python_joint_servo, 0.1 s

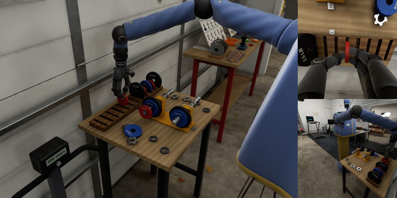R joints 101 7 -120 67 -68 20 51, 932 -2 117, 1 0 -100, -18 98 0, 6, tips 0 -16 176, 15 13 178, -15 13 178. Torso joints 736. Base. Camera -73 807 831, 61 -62 -50, -71 -70 1
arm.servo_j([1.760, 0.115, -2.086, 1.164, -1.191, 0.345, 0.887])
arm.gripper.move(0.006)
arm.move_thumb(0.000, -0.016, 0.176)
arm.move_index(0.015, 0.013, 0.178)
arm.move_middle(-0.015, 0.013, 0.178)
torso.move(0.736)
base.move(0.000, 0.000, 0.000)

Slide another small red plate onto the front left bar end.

arm.servo_j([1.784, 0.134, -2.065, 1.272, -1.194, 0.320, 0.966])
arm.gripper.move(0.000)
arm.move_thumb(0.000, 0.005, 0.167)
arm.move_index(0.015, -0.004, 0.171)
arm.move_middle(-0.015, -0.003, 0.171)
torso.move(0.737)
base.move(0.000, 0.000, 0.001)
